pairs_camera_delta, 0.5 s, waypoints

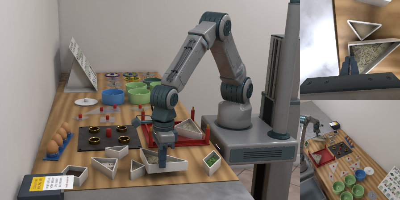R 39 205 1217, -2 96 29, -22 -29 93, 3. Base. Camera 609, 2 -95 -30

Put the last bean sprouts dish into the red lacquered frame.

position x=+5 y=-82 z=+24 rotation rx=-0.3 ry=+18.5 rz=+5.8 grip=-3
